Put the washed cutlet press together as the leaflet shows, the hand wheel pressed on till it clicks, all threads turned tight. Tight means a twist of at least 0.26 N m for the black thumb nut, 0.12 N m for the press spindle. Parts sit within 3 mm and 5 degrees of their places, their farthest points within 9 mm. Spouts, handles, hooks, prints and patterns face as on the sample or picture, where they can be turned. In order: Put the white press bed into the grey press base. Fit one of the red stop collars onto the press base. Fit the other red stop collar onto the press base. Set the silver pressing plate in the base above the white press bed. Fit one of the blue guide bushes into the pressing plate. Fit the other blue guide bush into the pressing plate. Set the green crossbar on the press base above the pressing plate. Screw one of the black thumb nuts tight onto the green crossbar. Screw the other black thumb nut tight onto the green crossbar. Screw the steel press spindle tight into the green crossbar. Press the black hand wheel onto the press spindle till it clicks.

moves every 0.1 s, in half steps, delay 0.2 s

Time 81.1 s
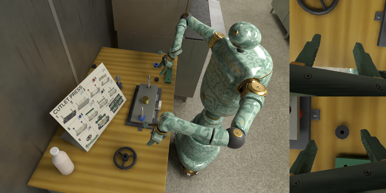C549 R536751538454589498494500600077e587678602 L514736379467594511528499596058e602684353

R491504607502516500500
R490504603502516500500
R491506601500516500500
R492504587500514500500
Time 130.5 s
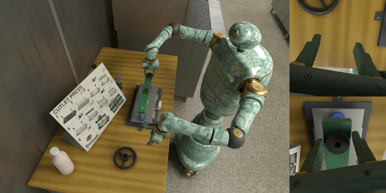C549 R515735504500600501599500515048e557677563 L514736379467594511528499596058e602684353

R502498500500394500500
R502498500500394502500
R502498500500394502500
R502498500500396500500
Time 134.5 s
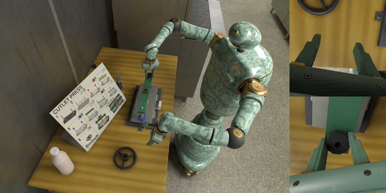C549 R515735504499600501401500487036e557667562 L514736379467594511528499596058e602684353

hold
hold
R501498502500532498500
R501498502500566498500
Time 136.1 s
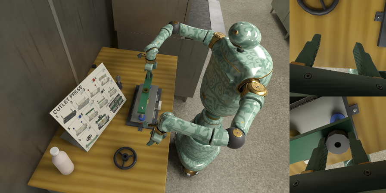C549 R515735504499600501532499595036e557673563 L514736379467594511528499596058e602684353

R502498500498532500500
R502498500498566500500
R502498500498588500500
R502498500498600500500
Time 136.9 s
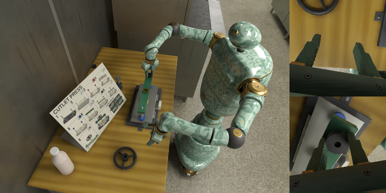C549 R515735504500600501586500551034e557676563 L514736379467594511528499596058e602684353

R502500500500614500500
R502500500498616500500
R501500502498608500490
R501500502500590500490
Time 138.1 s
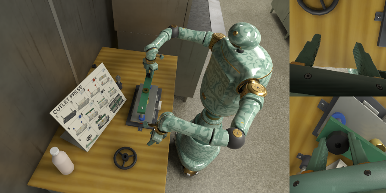C549 R515735504500600501561501421035e556682564 L514736379467594511528499596058e602684353

hold
hold
hold
R502498500500482500500
R502498500500452500500
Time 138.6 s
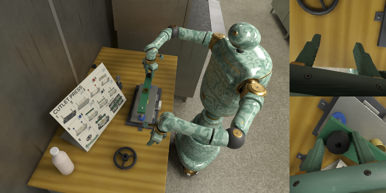C549 R515736504500600501562501421049e556682563 L514736379467594511528499596058e602684353

R500498500500424500500
R500498500500406500500
R502500500500398500500
R502498500500396500500
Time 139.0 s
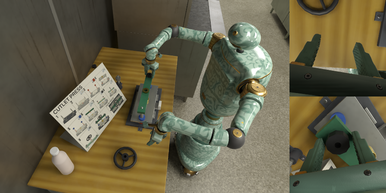C549 R515735504500600501583501444049e556680563 L514736379467594511528499596058e602684353

R502500500500396500500
R500498500500396500500
R500498500500396502500
R502498500500394500500
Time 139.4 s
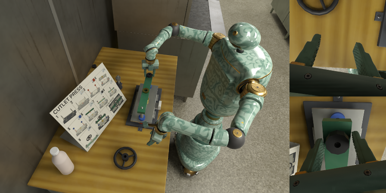C549 R515735504500600501600500508049e557677563 L514736379467594511528499596058e602684353

R502500500500394500500
R502500500500396500500
R500498500500402502500
R500498500500410500500
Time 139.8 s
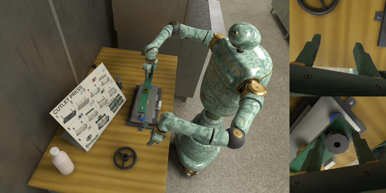C549 R515735504500600501566499575049e557674563 L514736379467594511528499596058e602684353

R502500500500436500500
R502498500500470500500
hold
R500498500500500500500
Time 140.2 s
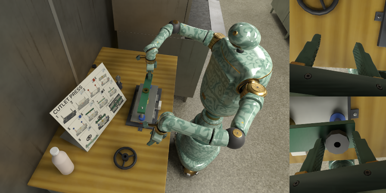C549 R515735504500600501499499600049e557672563 L514736379467594511528499596058e602684353

R500500500500500500460
R502500500500500500460
R502500500500500500460
hold
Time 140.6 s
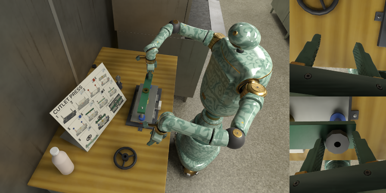C549 R515735504500600501496499600040e557672562 L514736379467594511528499596058e602684353

R502500500500518500500
R502500500500548500500
R500500500500576500500
R500500502500594500500
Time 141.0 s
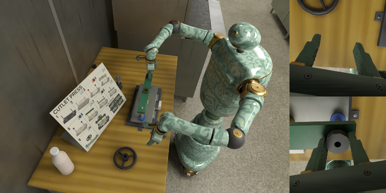C549 R515735504500600501501499600036e557672563 L514736379467594511528499596058e602684353

R501500502500612500500
R501500502500618500500
R501500502500616500500
R501500502500612500500
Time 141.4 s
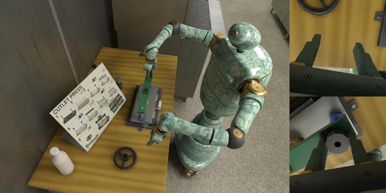C549 R515735504500600501548499588037e557674563 L514736379467594511528499596058e602684353

R501500502500606500500
R501500502500598500500
R501500502500574500500
R502500500500540500500
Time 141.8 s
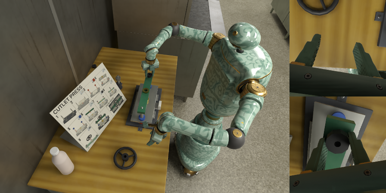C549 R515735504499600501598500520037e556677563 L514736379467594511528499596058e602684353

R502500500
hold
hold
R502500500498498500513
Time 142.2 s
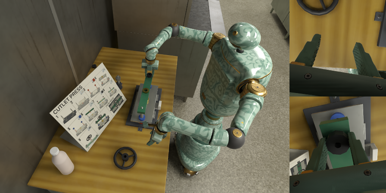C549 R515735504500600502599501486035e556678563 L514736379467594511528499596058e601684353

hold
R502500500500498500500
hold
R500498498500484500500
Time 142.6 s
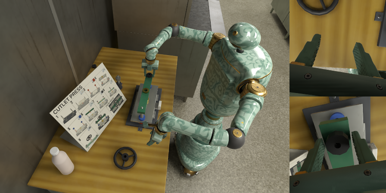C549 R515736504500600501599500486048e557679564 L514736379467594511528499596058e602684353

R500498500500456500500
R500498500500428500500
R502498500500412500500
R502498500500406500500
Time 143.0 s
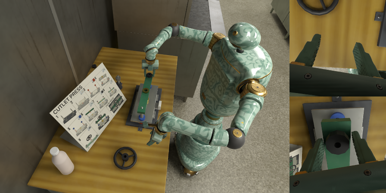C549 R515736504500600501600500501048e556678563 L514736379467594511528499596058e602684353

R502500500500404500500
R500500500500408502500
R500500500500420502500
R502498500500442500500
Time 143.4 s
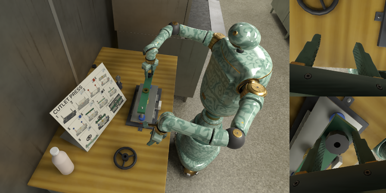C549 R515736504500600501571499570048e557675563 L514736379467594511528499596058e602684353

R502498500500472500500
hold
hold
R500498500500502500460
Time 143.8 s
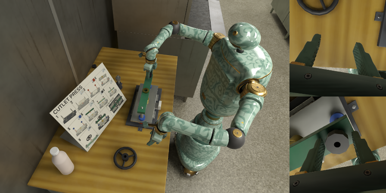C549 R515736504499600501543499590048e557674563 L514736379467594511528499596058e602684353

R500498500500500500460
R501500502500500500463
hold
R501500502500518500500
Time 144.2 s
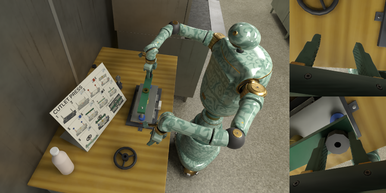C549 R515735504499600501543499590036e557674563 L514736379467594511528499596058e602684353

R502500500500546500500
R502500500500580500500
R500500502500598500500e500504500
R500500502500604500500
R501500502500602500500
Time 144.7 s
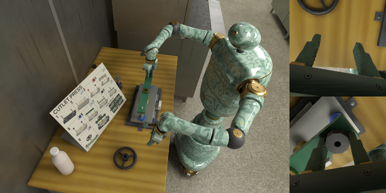C549 R515736504499600501559499581037e557675563 L514736379467594511528499596058e602684353

R502500500500604500500
R502500500498608500500
R501500502498608500500
R501500502500606500500
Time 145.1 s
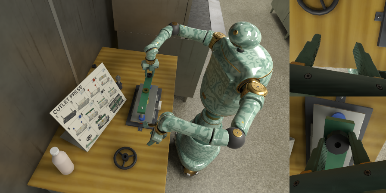C549 R515736504499600502597500522037e557676563 L514736379467594511528499596058e602684353

R502500500500598498500
R500500498500594498500
R500500500500570500500
R500500500500538500500
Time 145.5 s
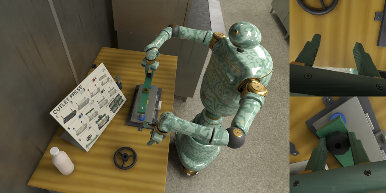C549 R515736504500600501583501445037e557680564 L514736379467594511528499596058e602684353

hold
hold
hold
R500500500500500500512
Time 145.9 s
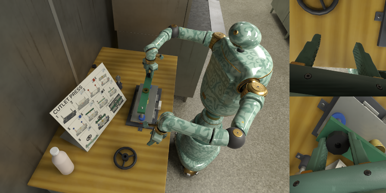C549 R515736504500600501562501422036e556681563 L514736379467594511528499596058e602684353

hold
hold
R502498500
R502498500500482500500
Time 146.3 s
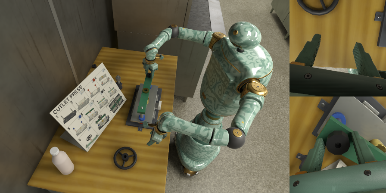C549 R515736504500600501562501421048e556681563 L514736379467594511528499596058e602684353

R502498500500452500500
R502500500500424500500
R500498500500406500500
R500498500500400500500
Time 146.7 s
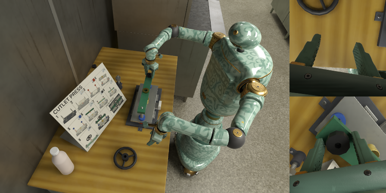C549 R515736504500600501578501438048e556680563 L514736379467594511528499596058e602684353

R502498500500394502500
R502498500498396501500
R502500500500396500500
R500498500500394500500
